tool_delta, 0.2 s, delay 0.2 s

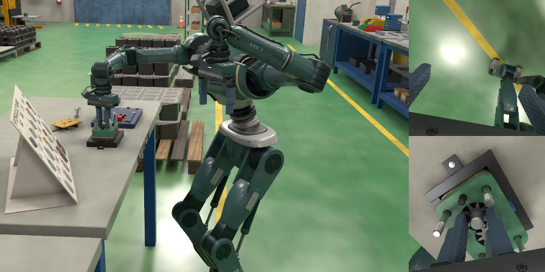R -375 544 1673, 0 100 -1, -93 0 36, 24. L 41 329 1209, 1 100 -1, -58 1 81, 110. Base. Camera 623, 1 33 94, 100 -3 0

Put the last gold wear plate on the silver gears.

R499502476500500504500 L500500500 B500500500
